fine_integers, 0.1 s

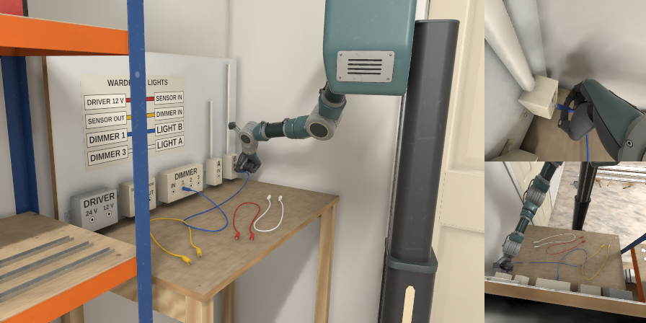R 498 -619 41, 47 1 -88, -31 -94 -17, 0, tips 18 35 106, 19 56 108, 6 45 64, -10 43 57, -22 41 52. Base. Camera 19 924 442, 28 -94 -21, -96 -29 2
49773,-61874,4081,-29146,5302,-7183,5,1777,3539,10599,1886,5615,10763,647,4472,6431,-1001,4283,5736,-2180,4145,5198,0,0,0

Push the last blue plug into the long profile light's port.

50448,-61872,4220,-29124,5695,-7208,0,2277,6239,8599,2486,3115,8663,647,4472,6331,-1003,4305,5584,-2180,4146,5099,1,-1,-4
